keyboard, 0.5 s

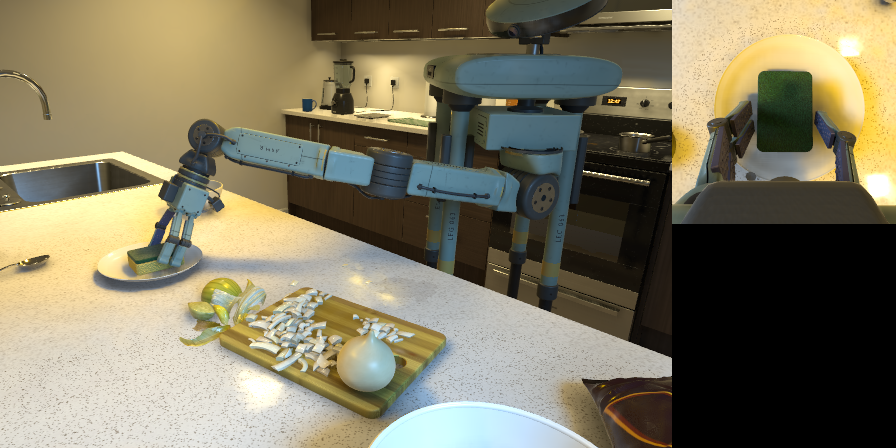R -348 376 912, -39 88 -29, -61 -1 79, 79. Camera 411, 0 33 94, 100 -1 0

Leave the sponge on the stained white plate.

> d16 r32 w10 z12
